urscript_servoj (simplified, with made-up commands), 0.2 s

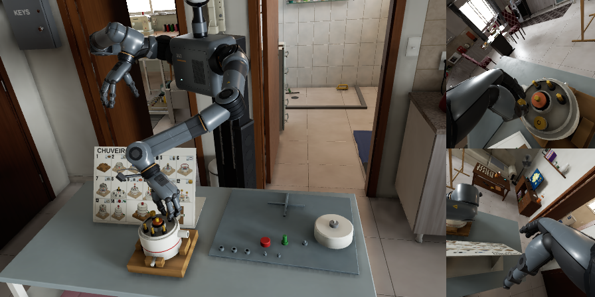R joints 93 48 -59 103 -111 94 -108, 505 24 1291, 0 0 -100, 100 0 0, 96, tips 17 -13 122, 29 106 123, 6 107 125, -18 107 121. L joints 59 51 -72 75 52 -98 135, 637 364 1000, 1 -1 -100, 11 -99 1, 15, tips 17 -31 123, 25 -62 124, 6 -64 125, -14 -42 57. Torso joints 804. Camera 1138 1143 1717, -63 -62 -48, -67 74 -8
right: servoj([1.6167, 0.8307, -1.0287, 1.8060, -1.9420, 1.6457, -1.8799])
right: rq_move(0)
right: set_thumb([0.017, -0.013, 0.122])
right: set_index([0.029, 0.106, 0.123])
right: set_middle([0.006, 0.107, 0.125])
right: set_ring([-0.018, 0.107, 0.121])
left: servoj([1.0251, 0.8816, -1.2610, 1.3079, 0.9150, -1.7068, 2.3578])
left: rq_move(215)
left: set_thumb([0.017, -0.031, 0.123])
left: set_index([0.025, -0.062, 0.124])
left: set_middle([0.006, -0.064, 0.125])
left: set_ring([-0.014, -0.042, 0.057])
set_torso([0.804])

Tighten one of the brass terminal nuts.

right: servoj([1.6144, 0.8315, -1.0295, 1.8090, -1.9435, 1.6439, -1.8780])
left: servoj([1.0917, 0.6991, -1.2278, 0.9696, 1.0547, -1.8465, 2.5762])
left: rq_move(220)
left: set_thumb([0.017, -0.034, 0.123])
left: set_index([0.025, -0.062, 0.125])
left: set_middle([0.006, -0.061, 0.124])
left: set_ring([-0.014, -0.040, 0.065])
set_torso([0.806])
